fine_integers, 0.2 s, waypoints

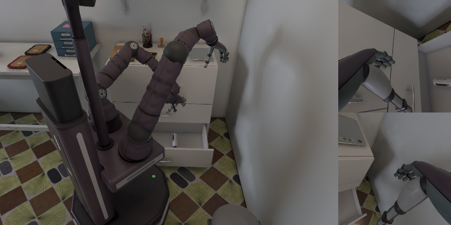R 696 -81 928, 0 0 -100, 99 -10 0, 114, tips 15 -24 137, 21 109 141, 4 109 141, -13 110 136, -28 111 118. L 599 135 522, 14 43 -89, -98 18 -7, 114, tips 15 25 137, 21 -109 140, 4 -109 140, -12 -110 136, -28 -111 118. Camera -332 -806 1517, 53 58 -62, 74 -68 0
69597,-8086,92805,23333,21035,-39,11420,1511,-2437,13742,2105,10921,14063,394,10946,14055,-1255,10999,13595,-2808,11108,11815,59869,13529,52173,-17591,20842,3391,11420,1513,2473,13726,2132,-10900,14018,362,-10914,14042,-1213,-11015,13557,-2802,-11124,11805

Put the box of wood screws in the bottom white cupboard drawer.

69595,-8082,92824,23328,21029,-28,11420,1511,-2436,13742,2106,10920,14064,393,10945,14055,-1256,10998,13595,-2808,11107,11815,59201,13904,58892,-18686,19898,3663,11420,1523,2464,13699,2128,-10916,14014,368,-10965,14117,-1210,-11030,13555,-2829,-11070,11844
